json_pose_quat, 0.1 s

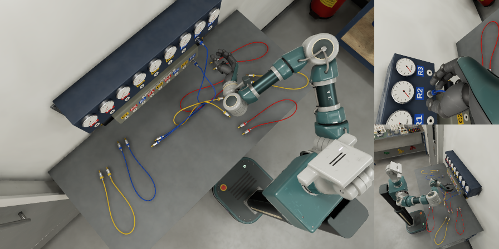R 599 -140 391, 100 -1 0, 0 -91 -41, 25, tips 15 27 125, 24 66 125, 6 67 125, -10 41 67, -21 39 59. Base. Camera 319 281 1322, 16 -15 -97, -69 -73 0
{"arm": {"position": [0.599, -0.140, 0.391], "rotation": [0.148, -0.690, 0.152, -0.692], "gripper": 0.025, "thumb": [0.015, 0.027, 0.125], "index": [0.024, 0.066, 0.125], "middle": [0.006, 0.067, 0.125], "ring": [-0.010, 0.041, 0.067], "little": [-0.021, 0.039, 0.059]}, "base": [0.000, 0.000, 0.000]}

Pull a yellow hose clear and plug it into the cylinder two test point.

{"arm": {"position": [0.599, -0.133, 0.392], "rotation": [0.146, -0.690, 0.151, -0.692]}, "base": [0.000, 0.046, 0.000]}
